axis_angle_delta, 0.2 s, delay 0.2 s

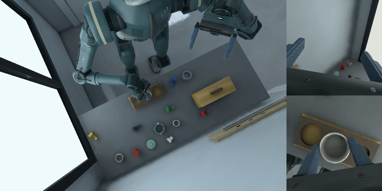R 381 -104 92, 31 25 -92, 64 -77 1, 54. L 359 123 577, 76 -64 -7, -64 -74 -20, 110. Base. Camera 504 -159 1213, -11 3 -99, 33 94 -1

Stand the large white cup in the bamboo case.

right position: 0.1 -0.1 -2.7; rotation: 0.37 0.92 -0.12 0.5; gripper: 4.4
left position: 0.0 0.0 0.0
base: 0.0 0.0 0.0
